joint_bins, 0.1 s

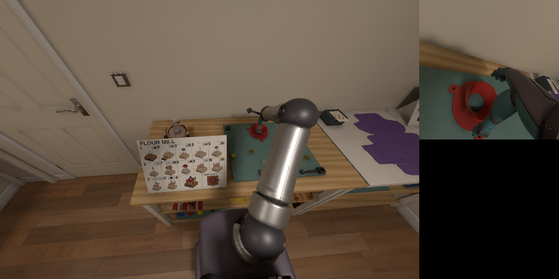R joints 27 55 9 73 -44 16 44, 699 -259 83, 5 -3 -100, 86 -50 5, 96, tips 15 -21 118, 21 114 119, 4 115 120, -12 116 116, -28 113 96. Torso joints 727. Base. Camera 20 146 759, 65 -5 -76, -8 -100 0

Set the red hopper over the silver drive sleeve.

126 130 125 128 128 125 130 255 128 128 128 128 128 128 128 128 128 128 128 128 128 128 128 128 128 128 128
